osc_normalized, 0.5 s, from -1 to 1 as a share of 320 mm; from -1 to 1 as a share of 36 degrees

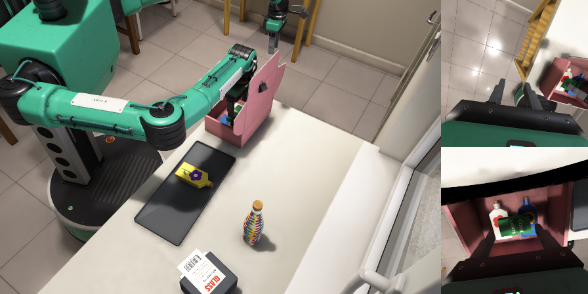R 601 85 807, 0 0 -100, -34 -94 0, 87. L 680 341 893, 3 -8 -100, -19 -98 7, 41. Base. Camera 724 -764 1651, -13 61 -78, 97 23 2

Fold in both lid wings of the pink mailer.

[-0.042, -0.102, 0.249, 0.053, -0.090, 0.654, -0.59, 0.100, -0.082, 0.057, -0.285, -0.187, -0.740, 0.26, 0.000, 0.000, 0.000]
